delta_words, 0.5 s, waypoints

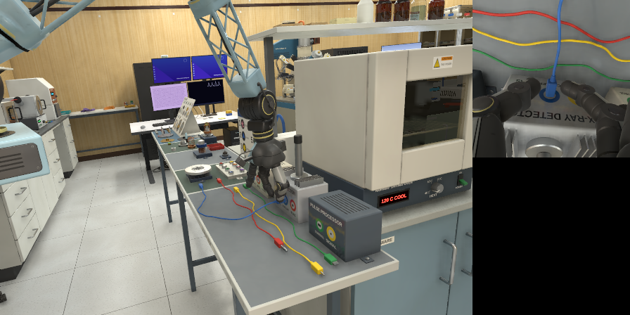R 87 375 909, 13 99 7, -43 -1 90, 26, tips 0 -26 175, 30 114 166, 0 23 178, -30 109 169. Camera 1308, -2 27 96, 100 8 0

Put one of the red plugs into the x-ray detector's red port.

R left 7 up 8 near 92 tipaway 6 cw 15 tipleft 2 open 1t500500501i500510491m500502500r500515489
